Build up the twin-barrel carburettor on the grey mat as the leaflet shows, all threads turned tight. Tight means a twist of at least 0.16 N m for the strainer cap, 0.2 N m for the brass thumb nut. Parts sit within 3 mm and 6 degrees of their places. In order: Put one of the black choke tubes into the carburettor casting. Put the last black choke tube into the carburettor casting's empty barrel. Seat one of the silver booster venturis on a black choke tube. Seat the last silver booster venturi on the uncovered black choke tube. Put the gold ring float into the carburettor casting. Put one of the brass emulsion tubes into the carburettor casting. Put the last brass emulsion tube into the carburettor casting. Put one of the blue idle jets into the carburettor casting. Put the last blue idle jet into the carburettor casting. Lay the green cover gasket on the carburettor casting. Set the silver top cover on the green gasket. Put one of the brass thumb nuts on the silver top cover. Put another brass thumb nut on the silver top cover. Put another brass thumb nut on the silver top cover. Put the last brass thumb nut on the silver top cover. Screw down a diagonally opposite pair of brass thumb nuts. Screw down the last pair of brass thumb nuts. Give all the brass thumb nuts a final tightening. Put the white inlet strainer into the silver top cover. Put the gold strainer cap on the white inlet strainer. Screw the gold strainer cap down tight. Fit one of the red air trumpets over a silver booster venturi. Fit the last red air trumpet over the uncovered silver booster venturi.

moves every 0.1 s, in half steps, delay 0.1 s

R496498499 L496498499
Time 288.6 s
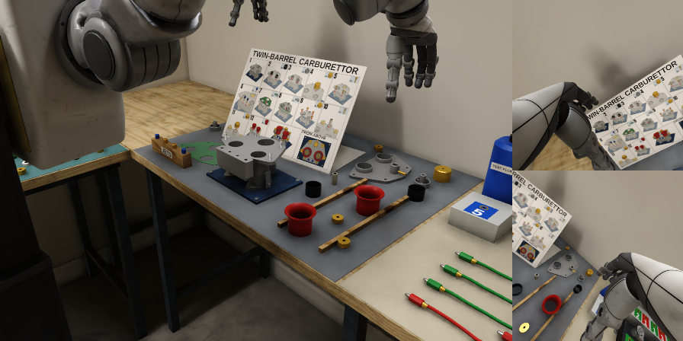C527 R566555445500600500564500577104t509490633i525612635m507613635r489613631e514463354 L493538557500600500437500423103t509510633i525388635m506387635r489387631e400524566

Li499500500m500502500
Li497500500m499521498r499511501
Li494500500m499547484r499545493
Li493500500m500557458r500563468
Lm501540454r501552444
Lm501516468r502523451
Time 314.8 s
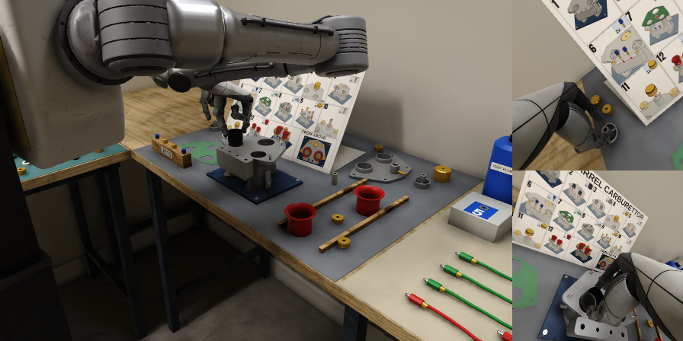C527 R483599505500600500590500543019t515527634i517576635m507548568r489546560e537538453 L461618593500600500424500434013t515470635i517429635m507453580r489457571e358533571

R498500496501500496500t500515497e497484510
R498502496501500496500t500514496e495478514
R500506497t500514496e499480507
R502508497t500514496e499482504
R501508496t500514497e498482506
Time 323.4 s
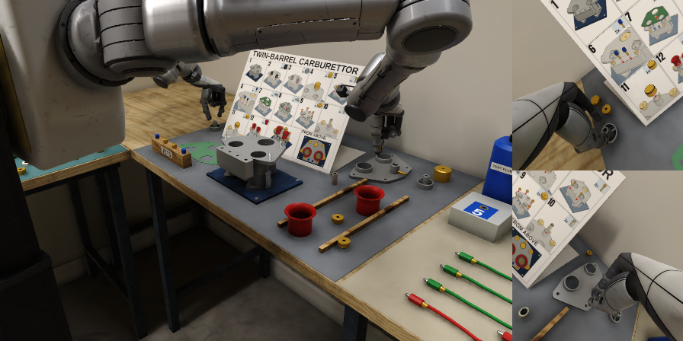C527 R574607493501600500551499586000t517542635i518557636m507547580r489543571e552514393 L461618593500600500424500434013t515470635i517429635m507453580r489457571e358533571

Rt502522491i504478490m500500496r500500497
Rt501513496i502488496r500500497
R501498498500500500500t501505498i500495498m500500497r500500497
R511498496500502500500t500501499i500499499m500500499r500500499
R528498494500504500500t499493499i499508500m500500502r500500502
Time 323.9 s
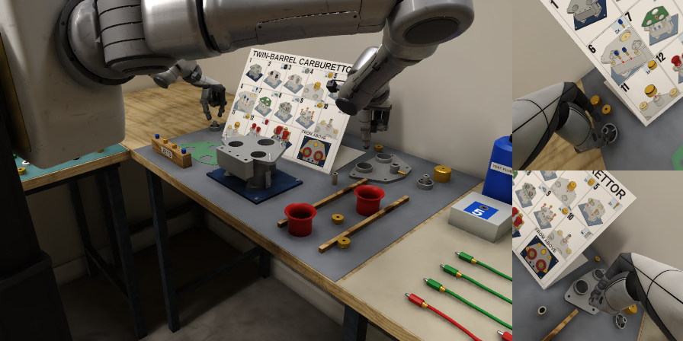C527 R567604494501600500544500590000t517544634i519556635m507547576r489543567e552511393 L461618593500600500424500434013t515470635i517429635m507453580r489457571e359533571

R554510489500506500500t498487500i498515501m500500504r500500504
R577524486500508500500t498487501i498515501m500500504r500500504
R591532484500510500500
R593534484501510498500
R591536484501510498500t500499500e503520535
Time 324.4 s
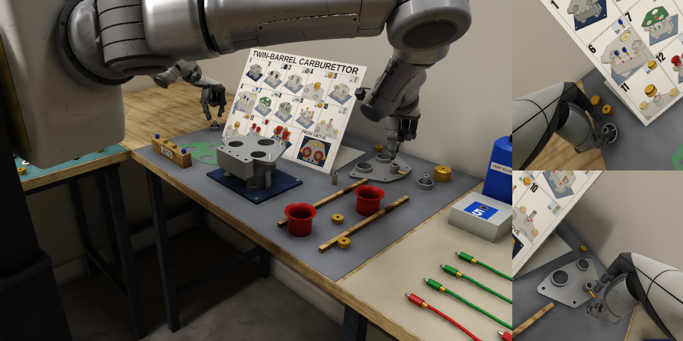C527 R585609491500600499550501587013t515530634i517572636m507547580r489543571e553513395 L461618593500600500424500434013t515470635i517429635m507453580r489457571e359533571

R586534483501510498500
R567528489501510498500
R545526492
R522516494
hold
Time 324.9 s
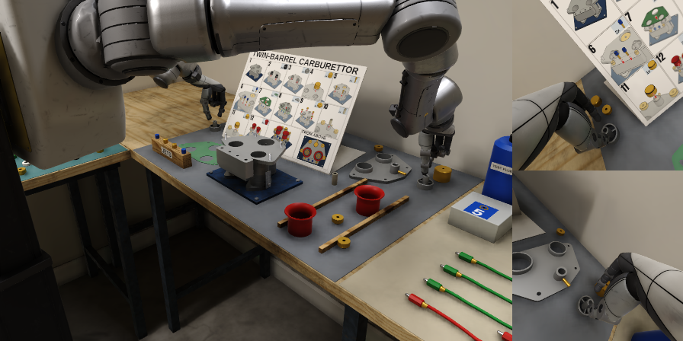C527 R604618488499600500556500583014t515530634i517572636m507547580r489543571e553517403 L461618593500600500424500434013t515470635i517429635m507453580r489457571e358533571

hold
hold
R495512496500502500500
R494524495
R494526495
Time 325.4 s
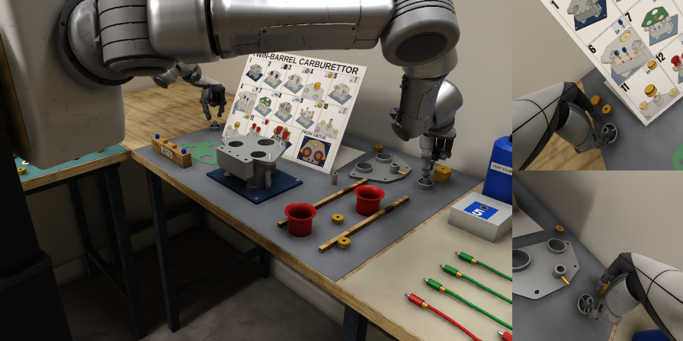C527 R604619487500600500556500583014t515530634i517572636m507547580r489543571e553519403 L461618593500600500424500434013t515470635i517429635m507453580r489457571e358533571

R497518498
R497510498
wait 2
R496498499
Rt500502500i500497500
Rt501505500i500494500
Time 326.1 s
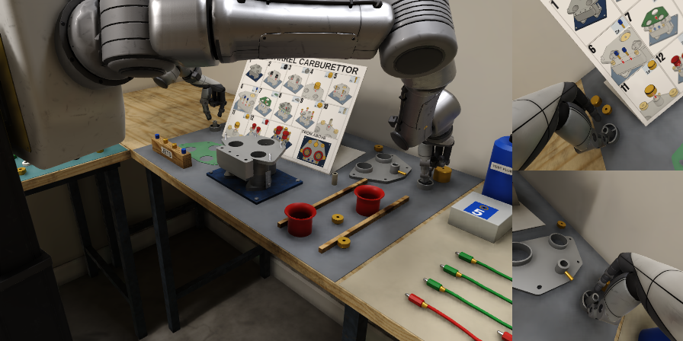C527 R604624487500600500556500583014t515530634i517572636m507547580r489543571e553523402 L461618593500600500424500434013t515470635i517429635m507453580r489457571e358533571

Ri500493500
Rt501504500i501493499
Rt501504500i501493499
Rt501504500i501495500
Rt501504499i501496499
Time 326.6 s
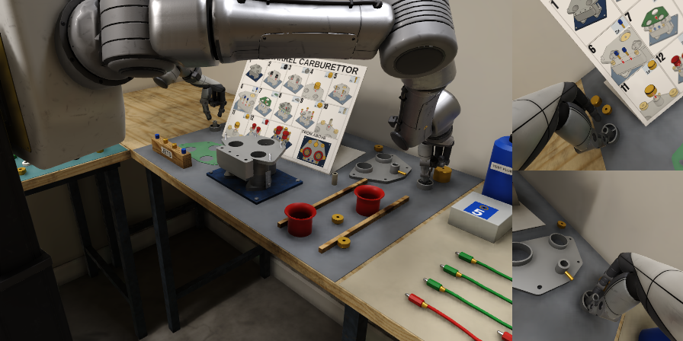C527 R604624487500600500556500583005t516535634i517564636m507547580r489543571e553523402 L461618593500600500424500434013t515470635i517429635m507453580r489457571e358533571

Rt503515495i502485494m500500497r500500497
Rt505526489i504474487
Rt506529487i505472485m500500496r500500497
R494494498t503529487i505470485m500500497r500500497
R482480501500496500500t503529488m500500497r500500497
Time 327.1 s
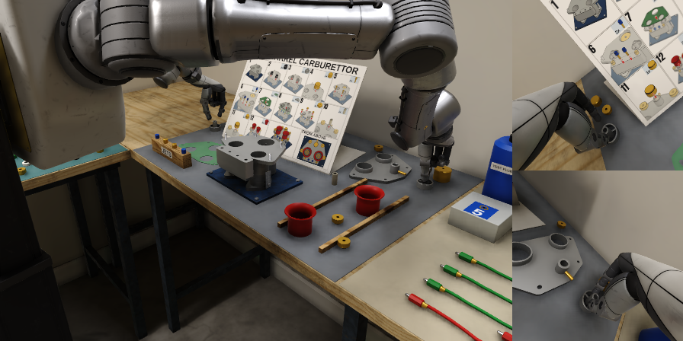C527 R604624487500600500556500583000t516538634i519561635m507547577r489543569e553523402 L461618593500600500424500434013t515470635i517429635m507453580r489457571e358533571

R465462503500490500500t503529488m500500497r500500497
R437450507500480500500t503529488m500500497r500501497
R412446513500474500500t503529487m500500497r500501497
R401446514500470500500t503529487m500500497r500501497
R396450513500470500500t503529487m500500497r500501497e495452496
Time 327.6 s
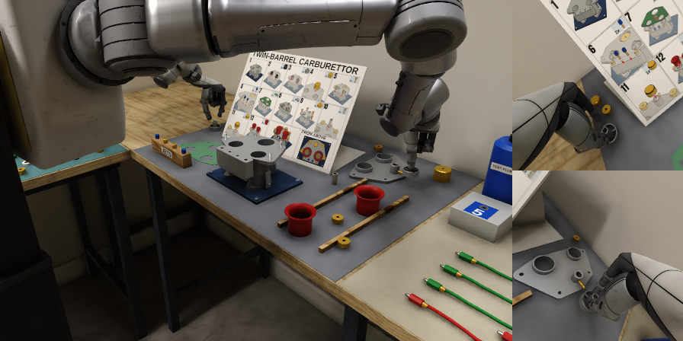C527 R594616488500600500547500588000t516537634i518561635m507547573r489544564e553516397 L461618593500600500424500434013t515470635i517429635m507453580r489457571e358533571

R395454515499468502500t503529488m500500497e495452504
R394456516499468502500t503529488m500501498r500501499e494454508
R392458515499470502500t503529488r500502499
R391460514500470503500t503529488m500501499
R391464514500470503500t504529488
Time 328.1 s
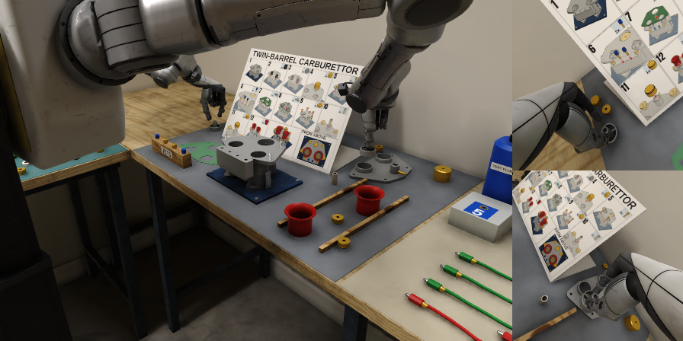C527 R567603493501600500521500598001t516538634i518561635m507548568r489546561e551504394 L461618593500600500424500434013t515470635i517429635m507453580r489457571e359533571

R391466517499468502500t504529488
R389468515499468502500t504529487
R389472515499470502500t504529487
R389474515499470502500t504529488
R389476515499468502500t504529488
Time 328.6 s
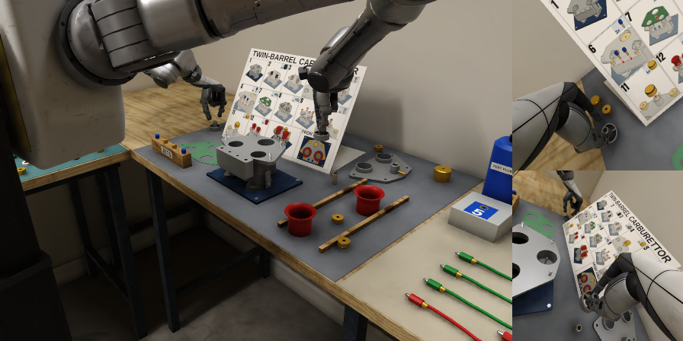C527 R538594497501600500493500600001t516538634i518561635m507549568r489547560e550498398 L461618593500600500424500434013t515470635i517429635m507453580r489457571e359533571

R387482516499470502500t504529488e495480555
R387488516499470502500t504529488e495488562
R389492515502470501500t504529488e493498568
R389500515502470501500t504529488e493504571
R392512515499470502500t504529488e493518578
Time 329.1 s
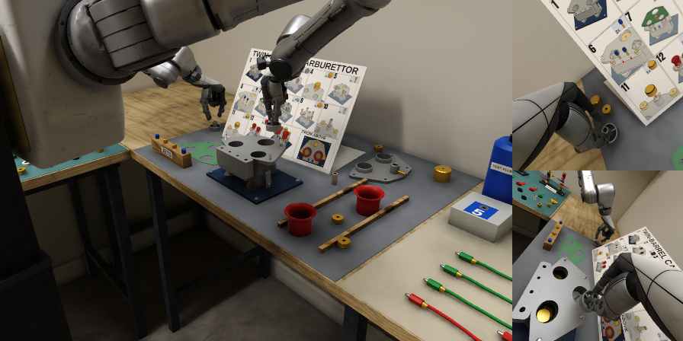C527 R505589502501600500462500593001t516538634i518561635m507549568r489547560e549494411 L461618593500600500424500434013t515470635i517429635m507453580r489457571e359533571

R402524512499472502500t504529487e492530575
R431534507502478501500t504529487e496536558
R462538503502484501500t504529488
R486528499t504529488
R497516498t504529488
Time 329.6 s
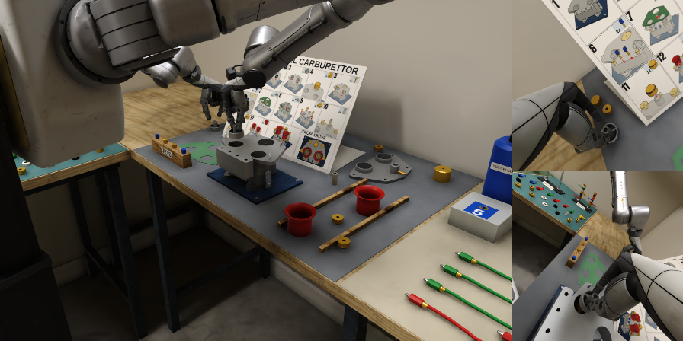C527 R484596506501600500442501582001t516538634i518561635m507549568r489547560e547501428 L461618593500600500424500434013t515470635i517429635m507453580r489457571e359533571

Rt504529488
Rt504529488
Rt504529487
Rt504529487
Rt504529488
Rt504529488
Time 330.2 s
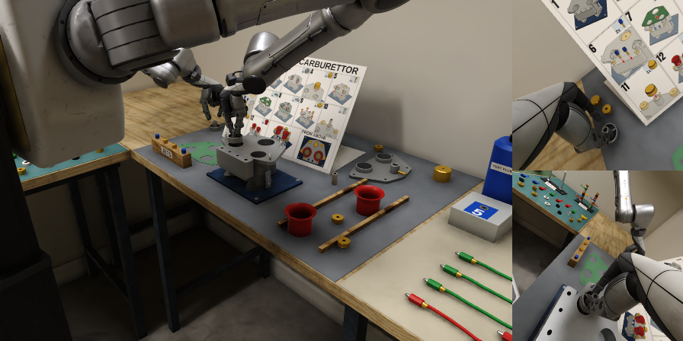C527 R483599506500600500442500581001t516538634i518561635m507549568r489547560e548504428 L461618593500600500424500434013t515470635i517429635m507453580r489457571e359533571

Rt504529488
R501500496t504529488
Rt504529488
Rt504529487
Rt504529487
Rt504529488
R498498496502502501500t504529488 L500504497
R500498497502508501500t504529488 L500516497
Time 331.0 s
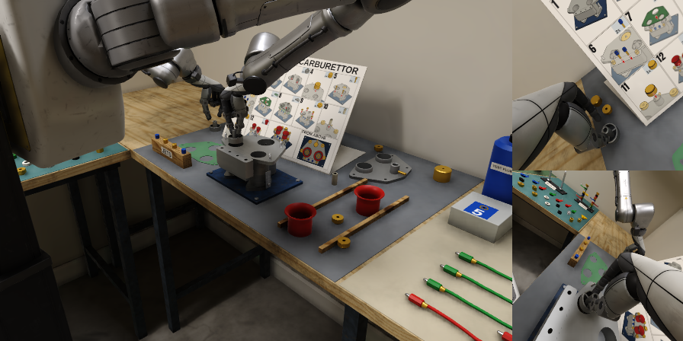C527 R484599506500600500442500581001t516538634i518561635m507549568r489547560e548504428 L461618593500600500424500434013t515470635i517429635m507453580r489457571e359533571

R500500497503512502500t505529488 L500524497
R500500497504512501500t505529488 L500522497
R501500496504512501500t505529487 L500516497
R501500496503512502500t505529487
R500504497503510502500t505529488
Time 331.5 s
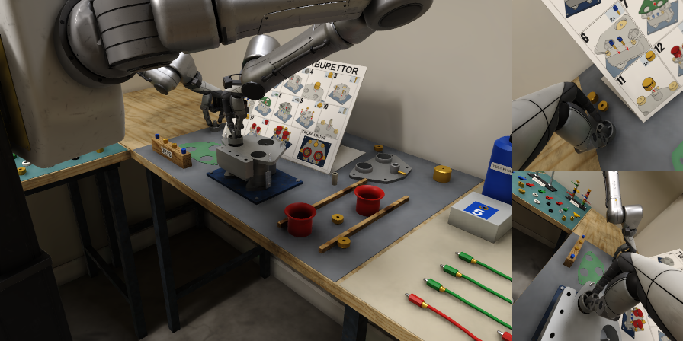C527 R484599506499600502450497586001t516538634i518561635m507549568r489547560e550511424 L461624593500600500424500434013t515470635i517429635m507453580r489457571e359537570

R498508499
R498514499
R498516499
R500516497
R498516499
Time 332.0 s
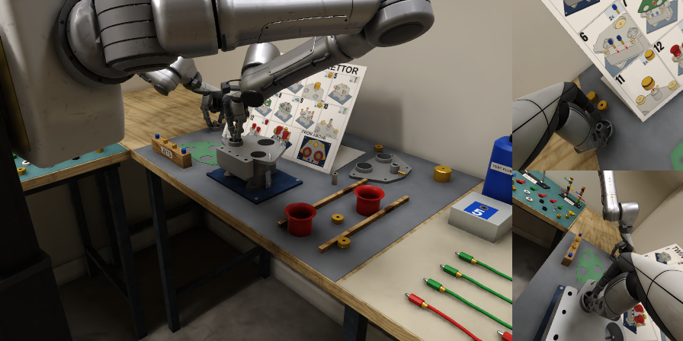C527 R484601505498600504454496589001t516537634i518560635m507549568r489547560e551517422 L461624593500600500424500434013t515470635i517429635m507453580r489457571e359537570

R498512499
hold
hold
hold
Rt503516495i502485494 Lt501494500i500503500
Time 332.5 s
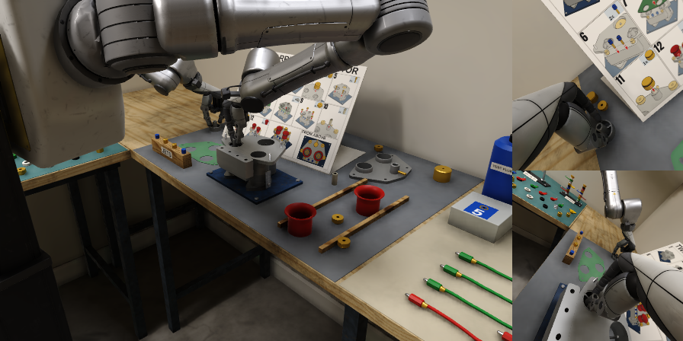C527 R484605505498600504454496589001t516537634i518560635m507549568r489547560e551520422 L461624593500600500424500434013t515470635i517429635m507453580r489457571e359537570

Rt500501500i500499500 L500498497500502500500t501493500i500505500
Rt500499500i500501500 Lt501493500i500505500
Lt501494500i500505500
Rt500500499i500500499 Lt501494500i501505500
Rt500500499i500501500 Lt500498499i500502499
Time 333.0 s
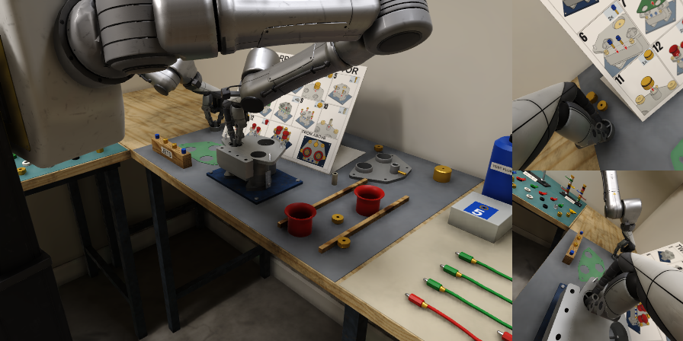C527 R484605506498600504454496589005t516535634i518563636m507549568r489547560e551520422 L461624593500600500424500435003t516463635i517434636m507453580r489457571e359537570

Rt499496500i499505500m500500501r500500501 Lt501487496i502512496m500500498r500500498
R501496498t499492500i499510500m500500502r500498505 Lt503476490i504523490m500500496r500500497
R505478496500504500500t498490500i498512500m500498507r500497507 Lt504469486i506530486r500500497
R515462497500508500500t499490500i499511500m500499505r500497507 Lt503470486m500500497r500500497
R546462496500516500500t498491500i499510500m500499508r500499505 Lt501484493i502514494m500500497r500500497
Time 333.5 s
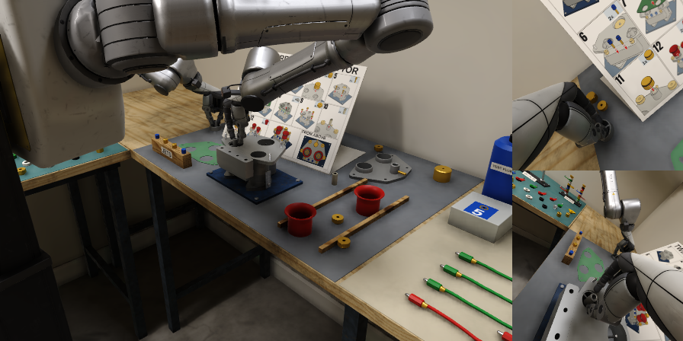C527 R484603505498600504455496589017t515527634i517572635m507548571r489545565e551518421 L461624593500600500424500435000t518454632i518443633m507453577r489457569e359537570

R580474491500528500500t499491500i500510500m500500506r500499504 Lt501483493i503515493m500500497r500500497
R601486490500534500500t499494500m500500505r500500503 L500494497t499506503i499493503m500500505r500500505
R609494491498536499500e505486445 L500488497500498500500t499503502i499497502
R607498492498536499500e502488456 L500470497t500500502i499499502
R607502492498536499500e502492458 L501448493500500500500i500503501r500500501
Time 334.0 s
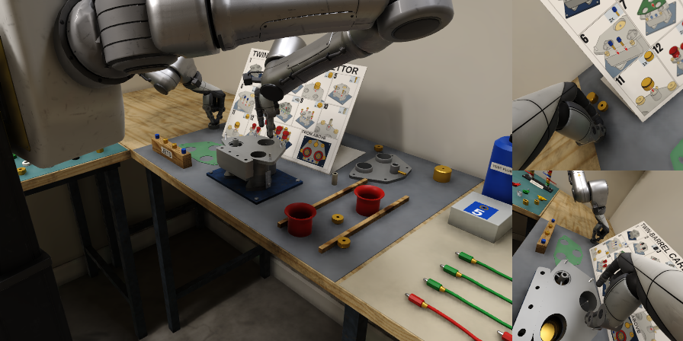C527 R506597504499600504479496598034t513516634i517585636m507547580r489544571e553512407 L461623592500600500424500435000t517457634i518439635m507453579r489457570e359537570

R597504492498534499500e500500470 L506434479500502500500i500504500
R556504493501520498500e501504483 L505456481t501494498i501506498
R515500497501506498500e500504500 L502486491t502482493i503517493m500500497r500500497
L498500499t503477491i504522491
Lt501487495i502513495m500500496r500500497
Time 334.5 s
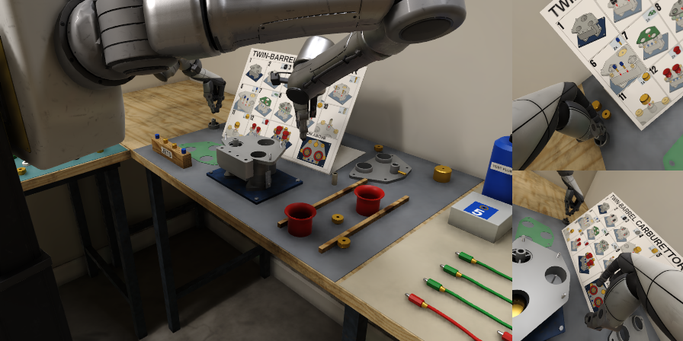C527 R525598502499600503501497600035t513516634i517586636m507547580r489544571e553511400 L462612589500600500424500435000t518454635i518442636m507453580r489457571e358530571

Lt501497499i501503499m500500497r500500497
Lm500500497r500500497
Lt501497498i501503499m500500497
L496496505t500501499i500500499m500500499
R498498499500502500500 L493498515t499510500i499492500m500500503r500500503
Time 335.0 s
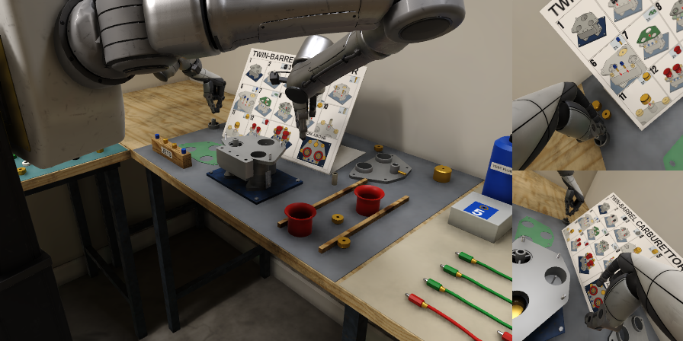C527 R525598503500600503501497600035t513516634i517586636m507547580r489544571e553511400 L462612590500600500424500435000t518454634i518442636m507453574r489457566e358530571

L489510527t497516500i498486500m500500506r500500505
L486524535m500500502r500500505
L487528530i499492500m500500502
L491522518m500500502
L498512506
